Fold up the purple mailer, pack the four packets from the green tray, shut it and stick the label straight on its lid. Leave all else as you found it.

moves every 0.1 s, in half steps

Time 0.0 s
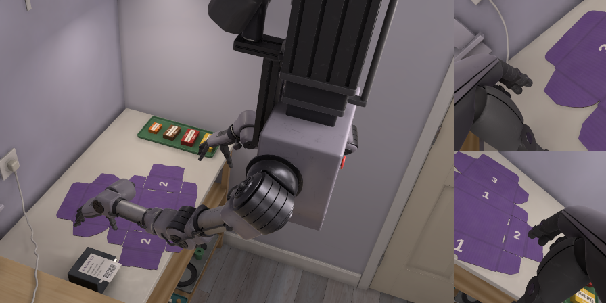C540 R512792584500600500406500534096t515488623i526605624m505606625r484606622l460602603e615741560 L415815523500600500594500466096t515512623i526395624m505394625r484394622l460398603e493743458

hold
hold
L496500499499500504500
L486502496499502511500
L479502494501504516500
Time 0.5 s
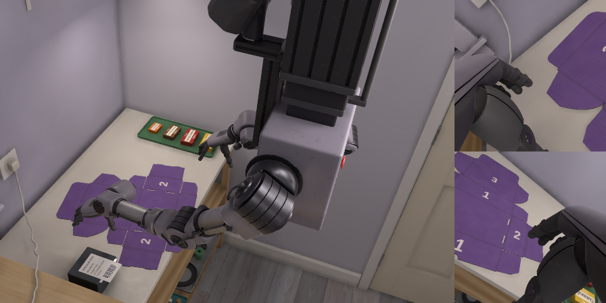C540 R512792584500600500406500534096t515488623i526605624m505606625r484606622l460602603e615741560 L413816522495600500594505466096t515512623i526395624m505394625r484394622l460398603e493743458

L472502492501506523500
L466502494501508527500
L465502495501510534500
L463498496503514539500
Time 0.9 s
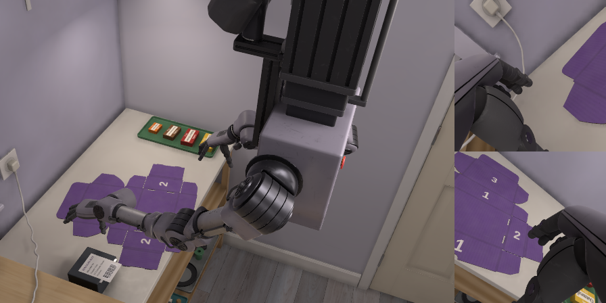C540 R512792584500600500406500534096t515488623i526605624m505606625r484606622l460602603e615741560 L405816521474597502588525460096t515512623i526395624m505394625r484394622l460398603e493743456

L470494499501520542500
L479492505504526543500
L487492513505532545500
L499490517506538544500
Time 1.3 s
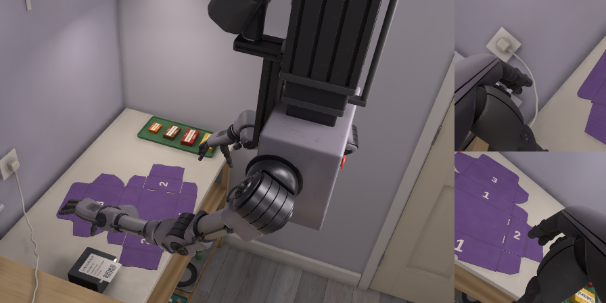C540 R512792584500600500406500534096t515488623i526605624m505606625r484606622l460602603e615741560 L400814523447584512567550445096t515512623i526395624m505394625r484394622l460398603e493745454

L508478525510546543500
L507458527516550541500
L506440530518556536500
L511436528517562524500
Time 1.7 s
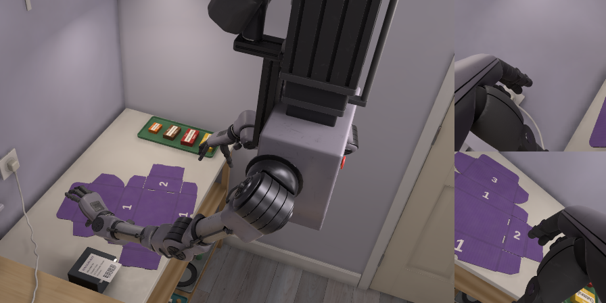C540 R512792584500600500406500534096t515488623i526605624m505606625r484606622l460602603e615740560 L402804530437564543527570434096t515512623i526395624m505394625r484394622l460398603e492746450

L527450518508566512500
L541472503498566501500
L548492486487564492500
L548506467476560485500
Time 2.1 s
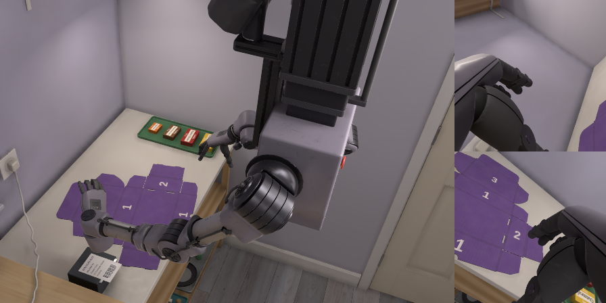C540 R512792584500600500406500534096t515488623i526605624m505606625r484606622l460602603e615740560 L411800530462567564495567426096t515512623i526395624m505394625r484394622l460398603e489745448

L542516450468552479500
L536522437462542475500
L524520428458532474500
L518516427458522474500
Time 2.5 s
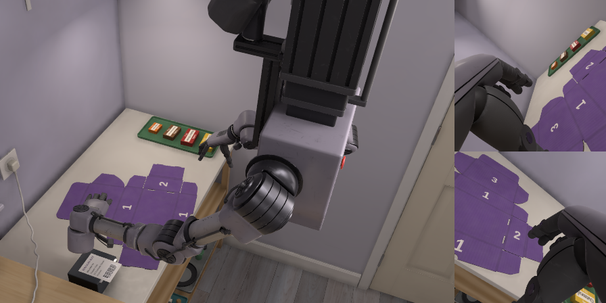C540 R512792584500600500406500534096t515488623i526605624m505606625r484606622l460602603e615740560 L420805517492587549482547414096t515512623i526395624m505394625r484394622l460398603e486744446

L509510427458514476500
L506506435464510480500
L501502447470506485500
L499500460477502489500
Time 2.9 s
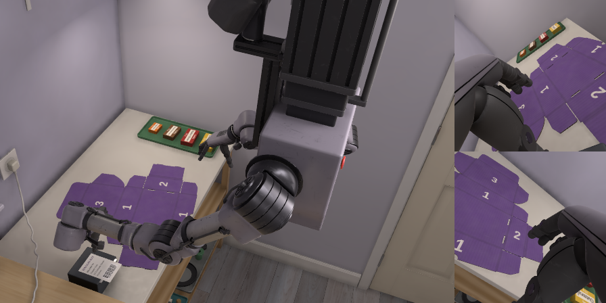C540 R512792584500600500406500534096t515488623i526605624m505606625r484606622l460602603e615740560 L421807503506596527481528406096t515512623i526395624m505394625r484394622l460398603e483743445

L500500475485500492500
L501500489492500496500
hold
hold
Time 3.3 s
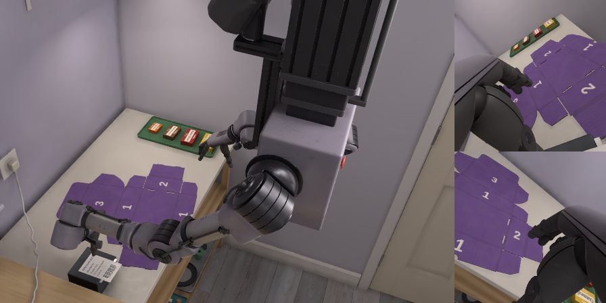C540 R512792584500600500406500534096t515488623i526605624m505606625r484606622l460602603e615741560 L422807500508597522482523405096t515512623i526395624m505394625r484394622l460398603e483742444

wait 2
Lm500510500r500504501
Lm500534493r502523499l503512505
Lm500555471r505557480l509543503
Li500501500m500549457r504559455l513562479
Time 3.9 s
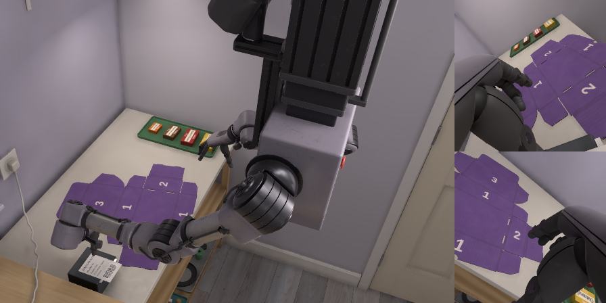C540 R512792584500600500406500534096t515488623i526605624m505606625r484606622l460602603e615741560 L422807500508597522482523405084t515512623i526395624m505430616r486423619l464415609e483742445

Lm500527462r502538450l509548455
Ll503520456
Lm500502492
Lm500500495r500500494l500500493
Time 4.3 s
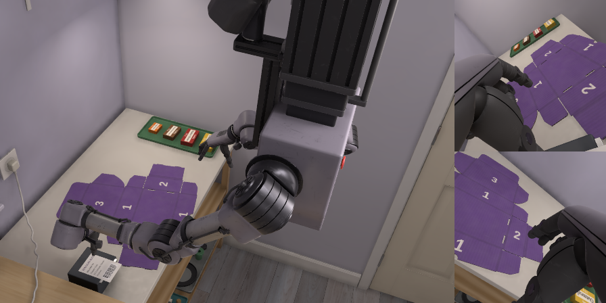C540 R512792584500600500406500534096t515488623i526605624m505606625r484606622l460602603e615741560 L422807500508597522482523405071t515512623i526396624m505457578r489461570l473462561e483742445

Lm500500496r500499496l500500497
Rm500490500r500497501
Rm500466493r502477499l503488505 Lm500500499
Rm500445471r505443480l509458503
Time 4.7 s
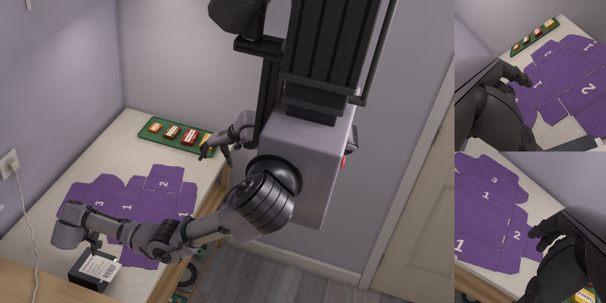C540 R512792584500600500406500534091t515488623i526605624m505582622r485590622l462594607e615741560 L422807500508597522482523405071t515512623i526396624m505457574r489460566l473462559e483742445

Ri500499500m500451457r504440455l513438479
Rm500473462r502462450l509452455
Rl503479456
Ri500501500m500498493
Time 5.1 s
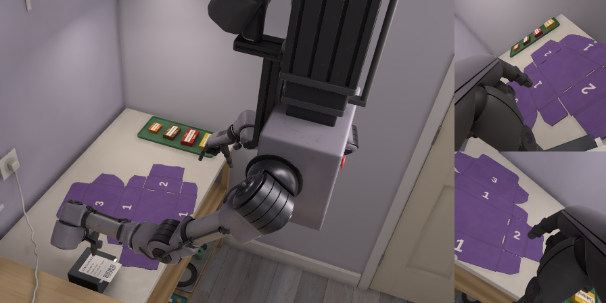C540 R512792584500600500406500534071t515488623i526604625m505543579r489539571l473537564e615741560 L422807500508597522482523405071t515512623i526396624m505457574r489460566l473462559e483742445

Rm500500495r500500494l500500493
R492506490500494500500t500502501i499493501m500500496r500501496l500500497
R467528465497474505500t500505501i499489501
R443548437497456509500t500509501i499488500
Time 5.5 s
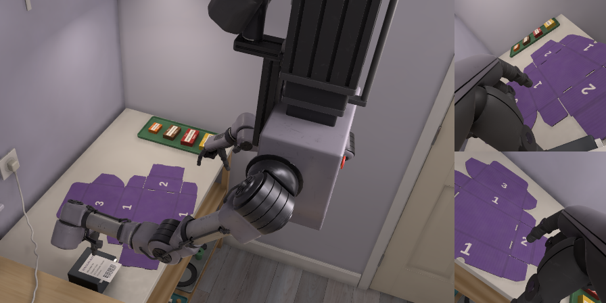C540 R507796579498600499403498522064t515490624i525596626m505543575r489540566l473537559e612744556 L422807501508597522482523405071t515512623i526396624m505457574r489460566l473462559e483742445

R430556422496448512500t500511501i499490498
R427556421496446512500t500511501i499491494
R428554425496446512500t500507499i499490489
R430556424496446512500t500504497i500491487
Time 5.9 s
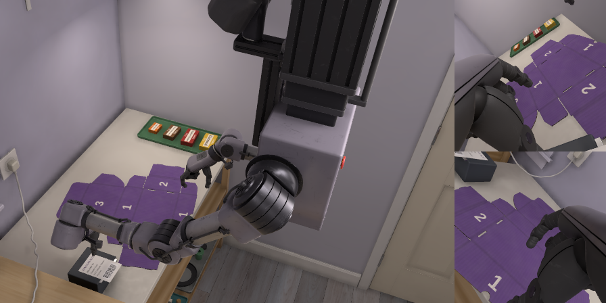C540 R492808563491599494402490484044t515503625i524582617m505543575r489540566l473537559e596757541 L422807501508597522482523405071t515512623i526396624m505457574r489460566l473462559e483742445

R430556424496446512500t500506492i500496493
R431556426496446512500t500509488i500496495
R428556425496446512500t500510486
R437548432496452512500t500508497i500496498m500500499
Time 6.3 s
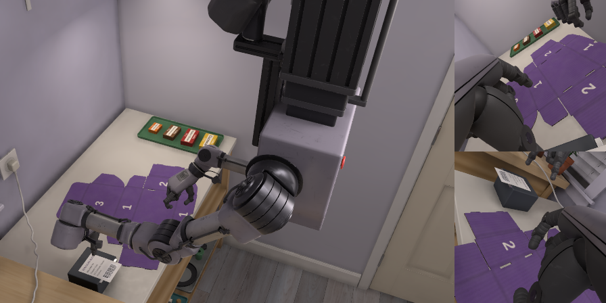C540 R477819547486598487416481449030t515514611i524576610m505543575r489540566l473537559e576762533 L422807500508597522482523405071t515512623i526396624m505457574r489460566l473462559e483742445

R463526460498472507500t500497503i500499500
Rt500500497
Rt500502498i500497499
Rt501512496i499490496m500500497r500500497l500500498 L500500500
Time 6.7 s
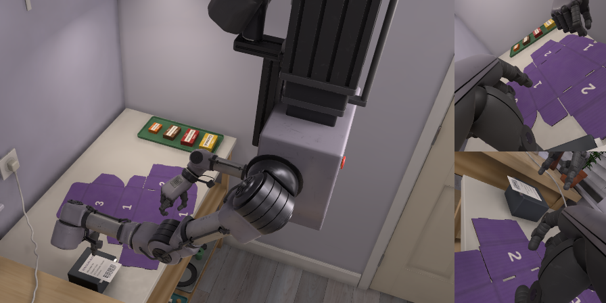C540 R474821543485598485421479443029t515515611i523575610m505543574r489540566l473537559e569763532 L422807501508597522482523405071t515512623i526396624m505457574r489460566l473462559e483742445

Rt500500498i500501500m500500501r500499500l500501500
Rt500499497m500500501r500500501l500500501
B501497501
B503491504
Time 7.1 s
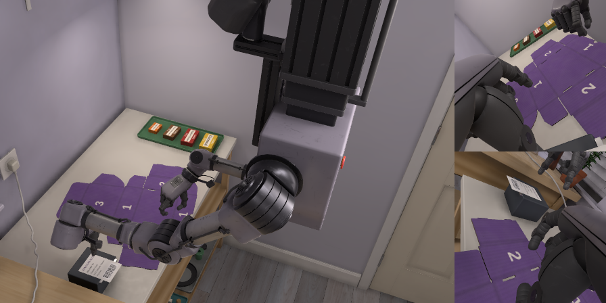C540 R474821544485598485421479443027t516517608i524576610m505543574r489540566l473537560e569763532 L421807501508597522482523404071t515512623i526396624m505457574r489460566l473462559e483742445

B506481507
B510472511
B513463514
R499500503 B515456517
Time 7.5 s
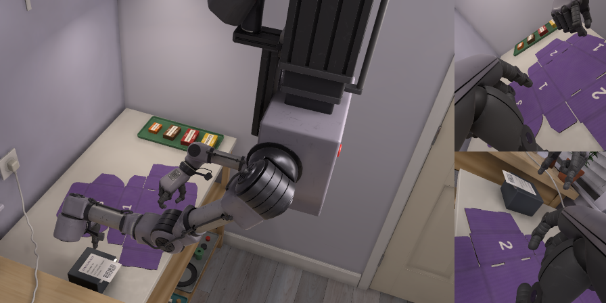C540 R472821552486598485422479441028t516517608i524576610m505543574r489540566l473537560e567763543 L421807507508597522484523404071t515512623i526396624m505457574r489460566l473462559e483742453

B518449520
B520444522
B522440523
B523436525
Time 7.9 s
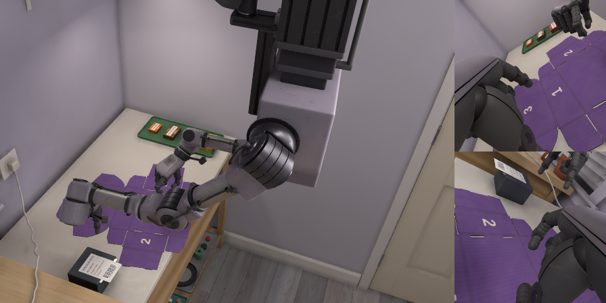C540 R466821573487598484427479435028t516517608i524576610m505543574r489540566l473537560e562763568 L418807525506597523491523403071t515512623i526396624m505457574r489460566l473462559e484742473

B524433526
B524432527
B524432527
B524433526
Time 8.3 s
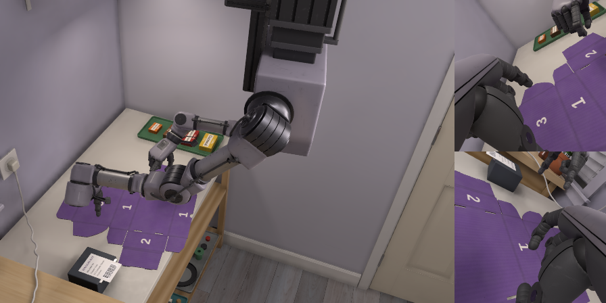C540 R457821596488598483432479430028t516517608i524576610m505543574r489540566l473537560e554763598 L413807544504597523499523403071t515512623i526396624m505457574r489460566l473462559e484742497

B524435525
B522439524
B521442523
B518449520
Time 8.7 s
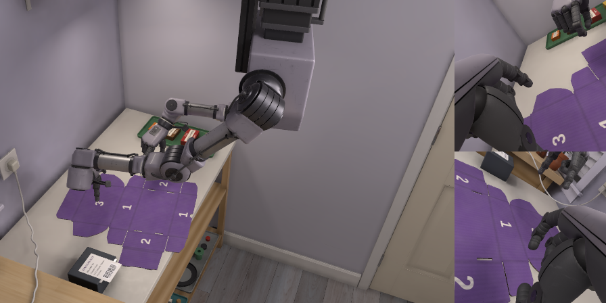C540 R448821616489598482437479425028t516517608i524576610m505543574r489540566l473537560e545763624 L408807561503597524505524403071t515512623i526396624m505457574r489460566l473462559e481742519

B516455518
B513462515
B510470512
B507480508
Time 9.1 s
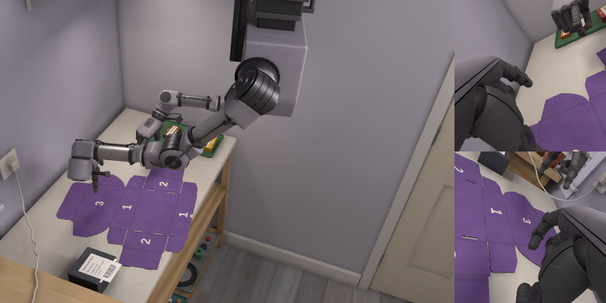C540 R443821627490598482440479423028t516517608i524576610m505543574r489540566l473537560e538763641 L404807571502597524509524403071t515512623i526396624m505457574r489460566l473462559e479742533

B504489504
hold
hold
hold
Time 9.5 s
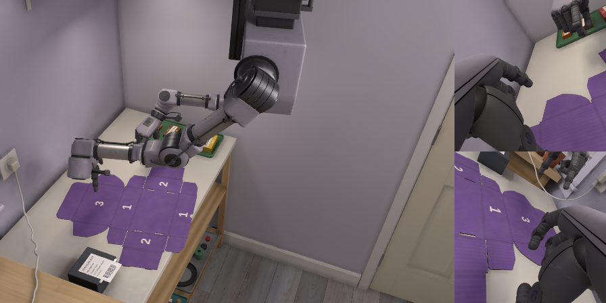C540 R442821627490598481440479423028t516517608i524576610m505543574r489540566l473537560e536763644 L404807571502597524510523403071t515512623i526396624m505457574r489460566l473462559e479742535

hold
hold
R500504500 L500504500
R500516500e500516500 L500516500e500516500
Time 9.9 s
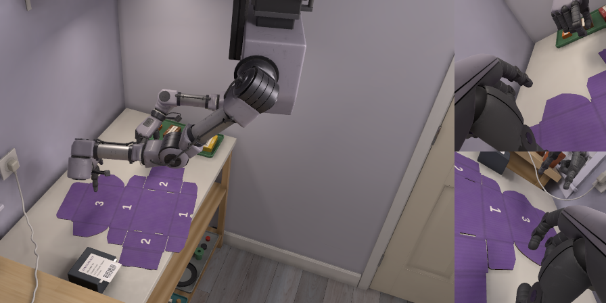C540 R442822628490598481440479423028t516517608i524576610m505543574r489540566l473537560e536763644 L404807571502597524510523403071t515512623i526396624m505457574r489460566l473462559e478742535

R500534500e500534500 L500534500e500534500
R502544499e500546500 L502544499e500546500
R502542499e500544500 L500542500e500544500
R500532500e500536500 L498532501e502538499
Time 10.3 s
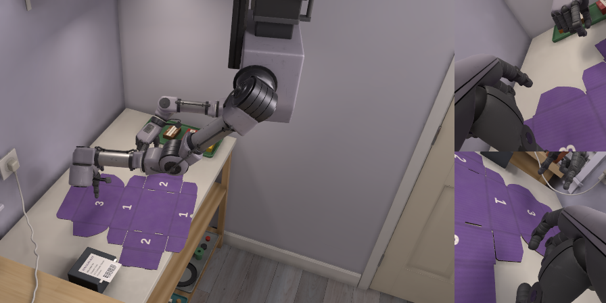C540 R442831628490598481440479423028t516517608i524576610m505543574r489540566l473537560e536770644 L404816571502597524510523403071t515512623i526396624m505457574r489460566l473462559e478750535

hold
hold
R498500501
hold
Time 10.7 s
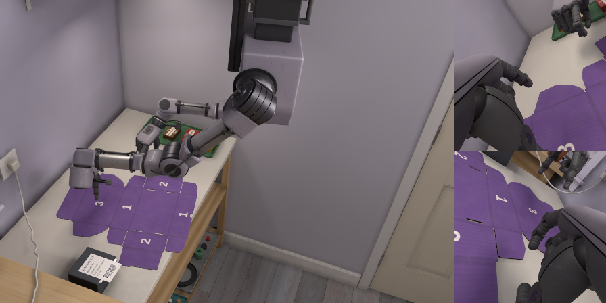C540 R442832628490598481440479423028t516517608i524576610m505543574r489540566l473537560e536773644 L404817571502597524510523403071t515512623i526396624m505457574r489460566l473462559e479752535

hold
R491506480499490503500 L519520462t500498500i499506501
R481510462497482503500 L540540423503500501500t500495501i499509501
R477514451497478503500 L552550398503500503500t500492501i499511501
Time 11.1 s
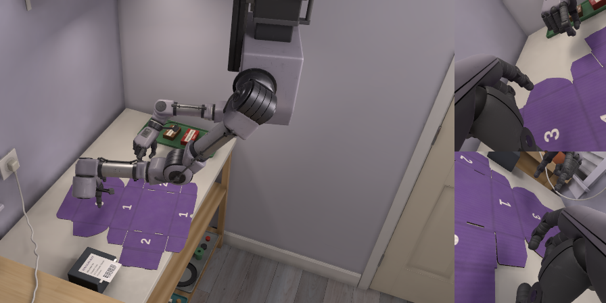C540 R439833623490597479447477418028t516517608i524576610m505543574r489540566l473537560e533773642 L409822561501597524510524403063t515509624i525403626m505457574r489460566l473462559e482756531

R478516455497478503500 L552546398t500491501i499511499
R480516460497480505500 L548544406503500503500t500490501i499511494
R482516464497482505500 L547546406t500490496i499510489
R488518470497484503500 L544548411t500489491i499509486
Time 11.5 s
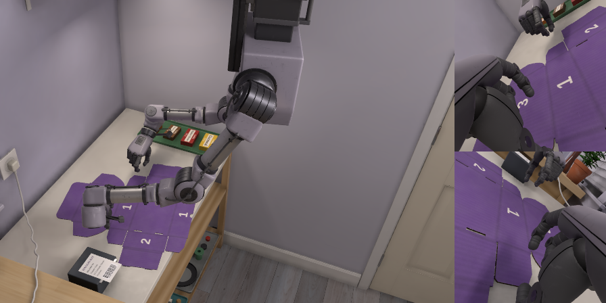C540 R435837614490597476460474412028t516517608i524576610m505543574r489540566l473537560e523772637 L419831541499597526509526404043t515495623i524418617m505457574r489460566l473462559e491761517

R489520479499484503500 L539550421503498501500t500489487i500503493
R490522482499486503500 L531550441503498503500t500490487i500504495
R493522485499488503500 L523546456t500497500i500504498
R496516493498492501500 L511528477t500490502i499513495m500500497r500500498l500500498
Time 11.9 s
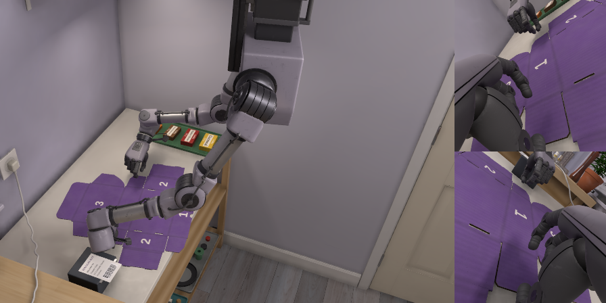C540 R434841611491596474469472409028t516517608i524576610m505543574r489540566l473537560e516770636 L424841530497596528510528404029t515485613i524424610m505457574r489460566l473462559e492761509

R497506499 Lt500499497i500501499m500499500r500501500l500500501
L500502500t500496496i500503499m500500499r500500499l500501500
Lt500503495i501494501m500500502r500500501l500500501
Li500497501
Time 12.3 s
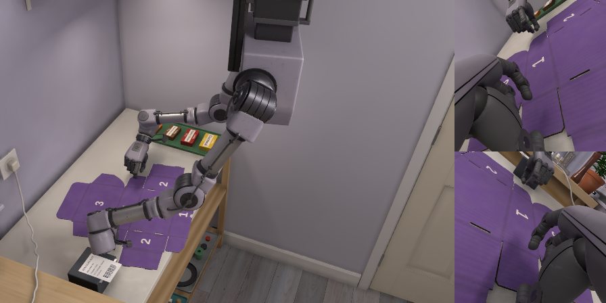C540 R434841610491596474470472409028t516517608i524576610m505543574r489540566l473537560e515770636 L425842529497596527510528404025t515482609i523426609m505456574r489460565l473463559e491760508

Lm500500501
hold
R500506500 L500504500i500499500
R501514502 L498514501
R499520503 L499520503
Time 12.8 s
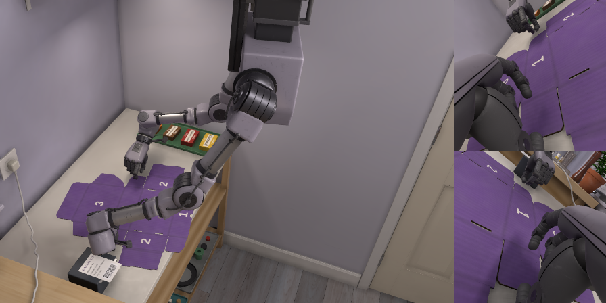C540 R434843611491596474470472409028t516517608i524576610m505543574r489540566l473537560e514769636 L425843529497596527510528404028t515483608i524424610m505456574r489460566l473462559e490759509

R499520503 L499522503
R500516500 L500516500
R500510500 L500510500
R500506500
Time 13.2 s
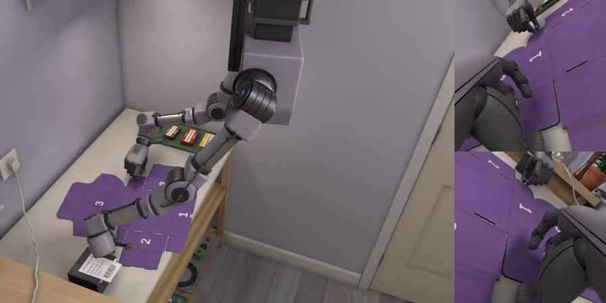C540 R433846611492596474469472409027t516517608i524576610m505543574r489540566l473537560e512769637 L424846530497596527510527404027t517482608i524424609m505456574r489460566l473462559e484756510

hold
Rt499499501 Lt498501501
hold
Rt498499502 Lt497502502
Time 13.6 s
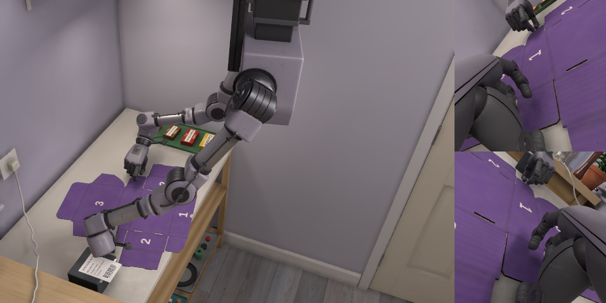C540 R433846611492596474469473409027t516517607i524576610m505543574r489540566l473537560e512769636 L424846529498596526510526404026t517482607i524424609m505456574r489460566l473462559e485756510

R503504495 L506504506
R501504489 L506504513t496503502
R501504485 L506504517
R501504483 L507504521
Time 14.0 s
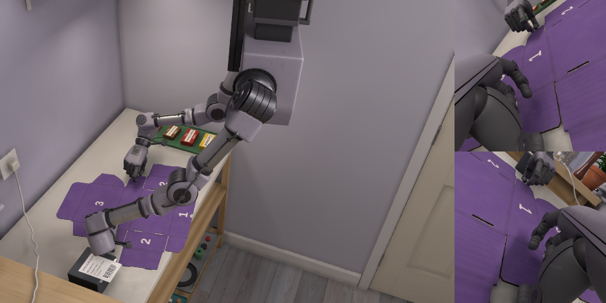C540 R433845609492596474469473409028t515516608i524576610m505543574r489540566l473537560e512769635 L424846531497597526510526404028t515484608i524424609m505456574r489460566l473462559e486757510

R501500485 L507500521
R502490489 L508492516
R502482489 L507484515
R502474489 L504476513t501498500
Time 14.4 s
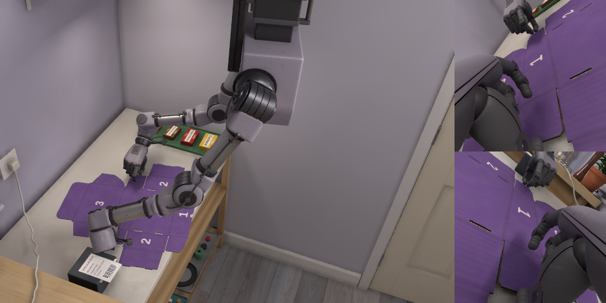C540 R433843608492596475470473409031t514513610i524576610m505543574r489540566l473537560e513769634 L425843533497596526510526404032t512487610i524424609m505456574r489460566l473462559e490760511

R499472484498500501500t501504499 L503472514t502496499
R498472482t502505498 L502470518t503495498
R499470477t503506498 L503470522t503494498
R499472473t503507497 L505474528t503493498
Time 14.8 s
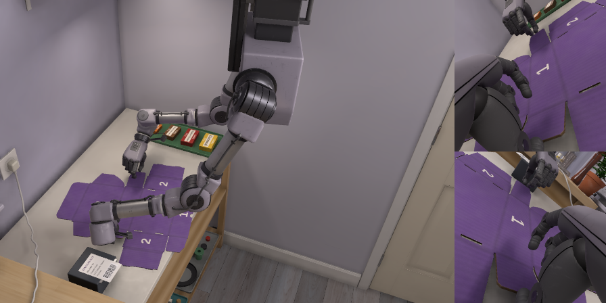C540 R433837607491596475470474408032t514513610i524576610m505543574r489540566l473537560e516770632 L425837534497597526509526404032t513487610i524424609m505456574r489460566l473462559e496763510

R499474466t503508497 L506476532t504493498
R499478465t503508498 L508480535t503492498
R503490478 L507490521t503492498
R507510508t501505499 L506510492
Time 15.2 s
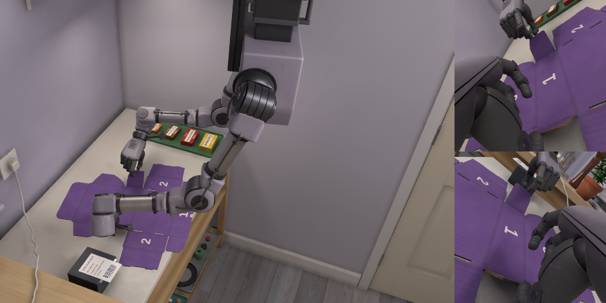C540 R432832603491596475470473408026t516518607i524576610m505543574r489540566l473537560e517770629 L425833537497597526509526404027t515482607i524424609m505456574r489460566l473462559e500765512

R508526531 L503524472
R508532535t501503500 L501532466t502497500
R504534530t500500501 L498534469t501499501
R501536527t499497501 L497536472t499503501
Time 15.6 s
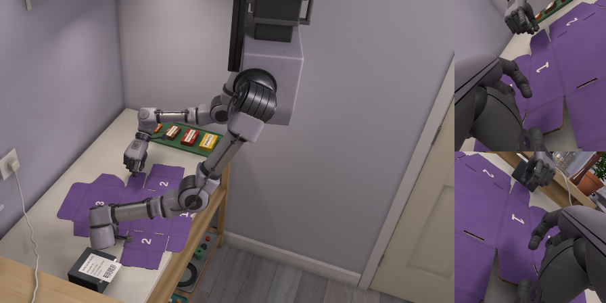C540 R433839610491596474470473409024t517521607i524576610m505543574r489540566l473537560e516770635 L425839531498596528510528404023t517479607i524424609m505456574r489460566l473462559e495762509

R503530520t499496501 L497530480t498504501
R503516509
Lt499502501
hold
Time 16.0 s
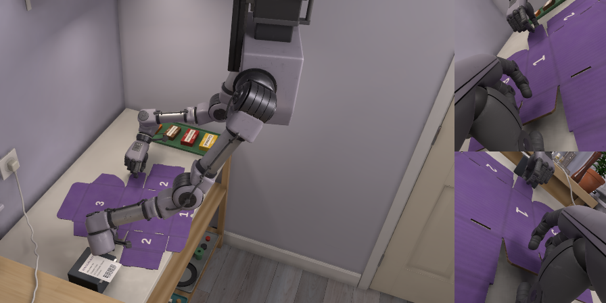C540 R434842612491596474470472409027t516517608i524576610m505543574r489540566l473537560e514769637 L424842529497596527510528404027t515483608i524424609m505456574r489460566l473462559e490759508

hold
hold
R501512496 L502512506
R501522489 L506522513
R499516477498498501500 L506516523503500501500
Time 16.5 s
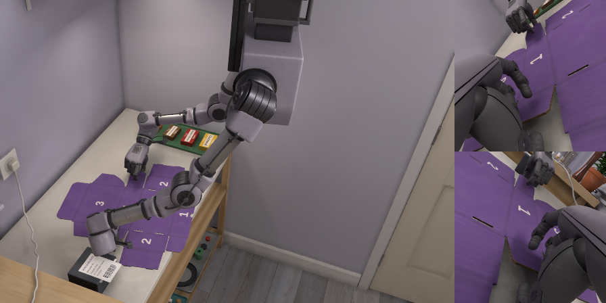C540 R434845610491596474470472409027t516517608i524576610m505543574r489540566l473537560e513769636 L425845531498596528510528404028t515483609i524424609m505456574r489460566l473462559e489759509

R497500467496500501500 L505500532504500501500
R497482465492500503500 L503484535509498501500
R498472469489502504500 L505472532511498502500
R497464467487504504500 L503464533513496502500
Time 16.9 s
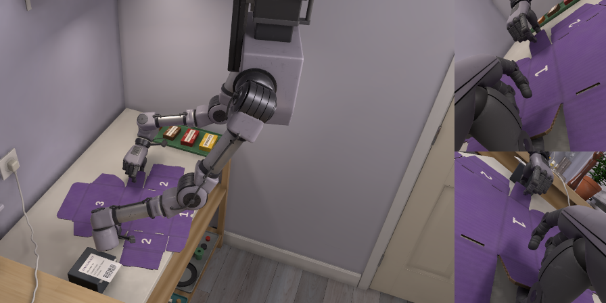C540 R433841603489594468470466411027t516517608i524576610m505543574r489540566l473537560e514769633 L426841538496594533510534406028t515483609i524424609m505456574r489460566l473462559e493762511

R496464463487506504500 L502464537513494502500
R494472456487506504500 L505472545513494502500
R494484456489506504500 L506484549513494502500
R491492480494502502500 L500492538
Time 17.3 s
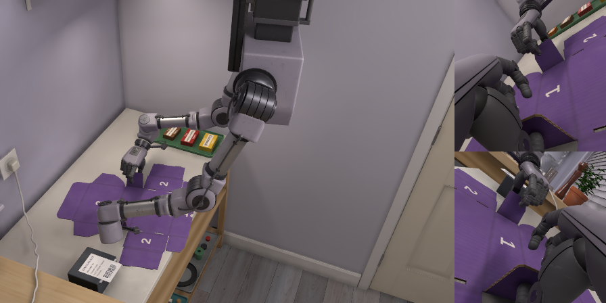C540 R432835595485591461467458415028t516517608i524576610m505543574r489540566l473537560e517770630 L427836547493591541514542410028t515484609i524424609m505456574r489460566l473462559e500766512

R487496506498498501500 L493498530502496499500
R481500525500496500500 L491500530500494500500t501499499
R481500532500494500500 L490500533500494500500
R480500536500494500500t499500500 L493500534500494500500
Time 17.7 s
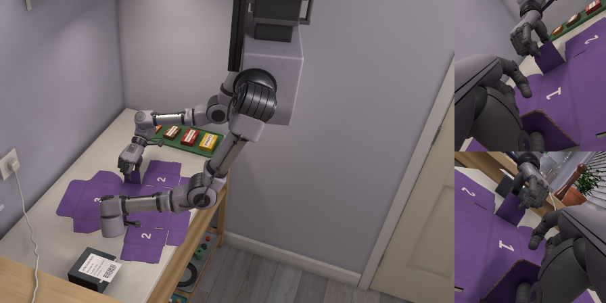C540 R429835599486591460470458414028t516517608i524576610m505543574r489540566l473537560e512769633 L425835552492591541517542411028t515484608i524424609m505456574r489460566l473462559e501766516

R479500537500494500500 L489500535500494500500
R478500535500494500500 L489500535500494500500
R481500532500494500500 L490500533500494500500
R482500529500496500500 L492500528500494500500
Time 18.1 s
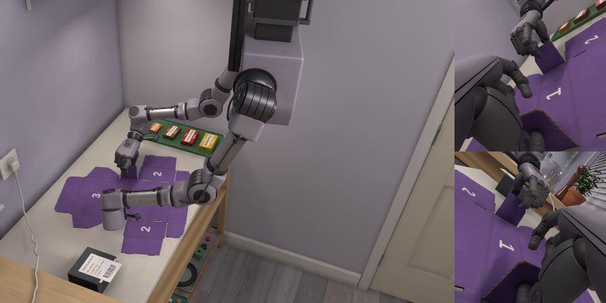C540 R424835606488591460474458413028t515516608i524576610m505543574r489540566l473537560e505766638 L423835559491591541520542412028t516484608i524424609m505456574r489460566l473462559e501767521

R487500523500496500500t501500500 L493500523t500499500
R492500513 L496500512
L497500505
hold
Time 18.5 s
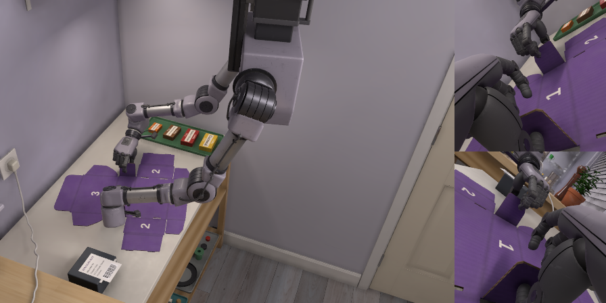C540 R422835609488591459475458413028t515516608i524576610m505543574r489540566l473537560e501764641 L422835562490591541522542412028t516484608i524424609m505456574r489460566l473462559e501767523

Lt500498500
Rt500501500
hold
hold
R501502497t501501500
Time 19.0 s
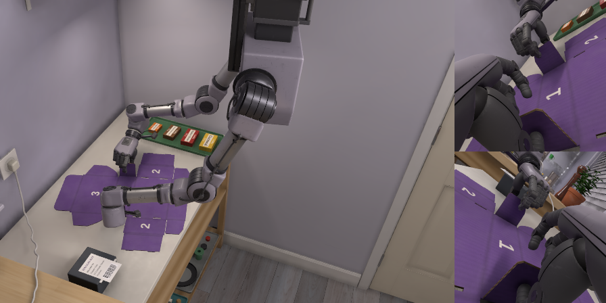C540 R423835609488591459475458413028t515516608i524576610m505543574r489540566l473537560e501764641 L422835562490591541522542412028t516483608i524424609m505456574r489460566l473462559e501767523

hold
Rt501502500
R500500500
hold
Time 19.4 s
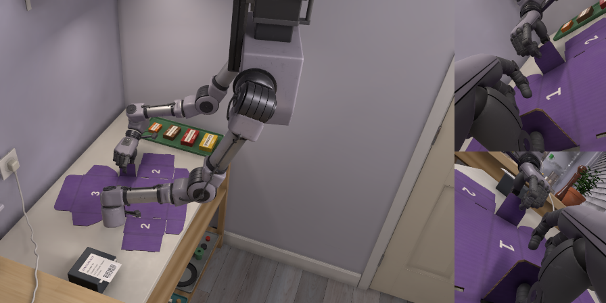C540 R423835609488591459475458413028t516516608i524576610m505543574r489540566l473537560e501764641 L422835562490591541522542412028t516483608i524424609m505456574r489460566l473462559e501767523

R501500489498500501500 L500500513503498501500
R501500470 L501500534
R501508458496500501500 L501508546503500501500
R501520458 L501522546
